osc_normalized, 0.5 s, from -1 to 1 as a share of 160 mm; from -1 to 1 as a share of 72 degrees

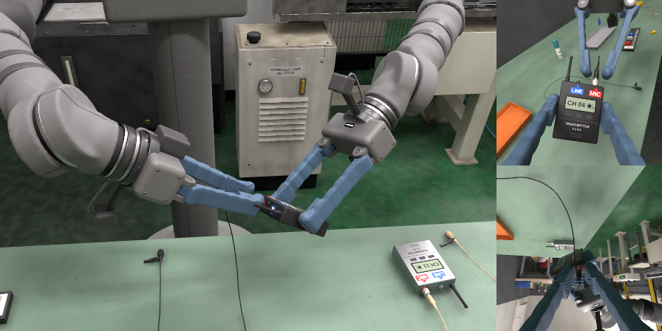R 685 64 1017, -10 81 -58, -96 -22 -14, 16. L 689 131 990, 50 -74 -45, -86 -36 -36, 63. Camera 1151 -8 1447, -77 12 -62, 15 99 1

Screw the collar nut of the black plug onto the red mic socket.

[0.027, -0.171, 0.119, 0.069, -0.550, 0.390, 0.58, 0.000, 0.000, 0.000, 0.000, 0.000, 0.000, 0.15]
